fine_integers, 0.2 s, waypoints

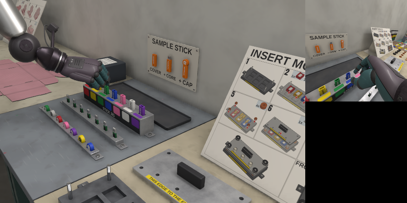R 560 11 118, 58 18 -80, 57 -79 23, 4, tips 15 33 125, 16 61 126, 6 44 74, -10 40 66, -22 39 59. Base. Camera 145 -735 447, 58 70 -42, 78 -63 1
55969,1081,11757,27705,10149,9886,424,1523,3292,12464,1592,6078,12573,647,4354,7443,-988,4003,6581,-2160,3941,5925,0,0,0

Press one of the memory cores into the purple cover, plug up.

54801,-2016,10781,27213,12867,8098,444,1540,3282,12475,1587,6118,12583,644,4359,7464,-972,4011,6652,-2140,3943,5935,-5,-11,0
